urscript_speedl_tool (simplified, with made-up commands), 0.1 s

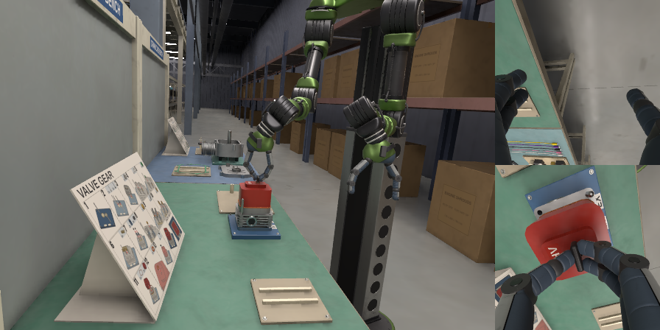R 52 249 1078, 1 100 -1, 99 -1 -12, 2, tips 0 -10 144, 12 7 146, -12 11 146. L 381 237 916, -9 98 -19, 99 7 -9, 111, tips 0 65 146, 12 -63 147, -12 -63 147. Base. Camera 437, 1 19 98, 100 -6 0

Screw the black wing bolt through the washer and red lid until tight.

right: speedl(in_tool([0.000, 0.000, 0.000, -0.04, -0.20, 1.92]), a=5)
right: rq_move(255)
right: set_thumb([0.000, 0.000, 0.000])
right: set_index([0.000, 0.000, 0.000])
right: set_middle([0.000, 0.000, 0.000])
left: speedl(in_tool([0.000, 0.000, 0.000, 0.00, 0.00, 0.00]), a=5)
left: rq_move(30)
left: set_thumb([0.000, 0.000, 0.000])
left: set_index([0.000, 0.000, 0.000])
left: set_middle([0.000, 0.000, 0.000])
set_base([0.000, 0.000, 0.00])
